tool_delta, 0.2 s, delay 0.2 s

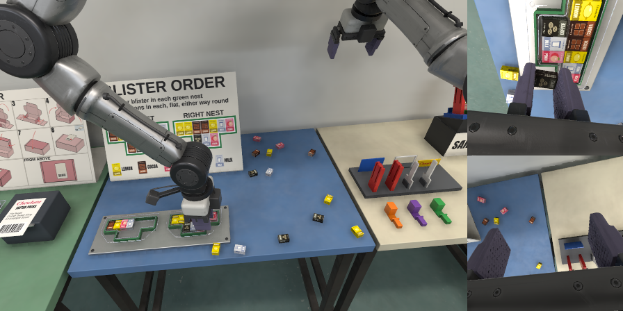R 301 252 742, -2 93 37, 100 0 6, 94. L -103 521 404, 1 100 0, 10 0 99, 25. Base. Camera 576, -4 63 78, 100 6 0

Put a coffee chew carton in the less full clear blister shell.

R500500500 L599504499499500492495 B500500500
